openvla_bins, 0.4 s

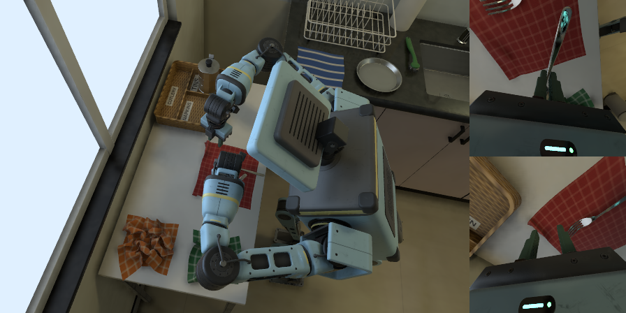R -74 -62 1310, -8 49 87, 80 55 -24, 37. L -30 124 1201, -7 49 87, 70 64 -31, 6. Base. Camera 1183, 7 -50 -87

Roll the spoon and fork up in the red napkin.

148 138 123 124 153 175 78 109 152 111 133 102 82 13 128 128 128
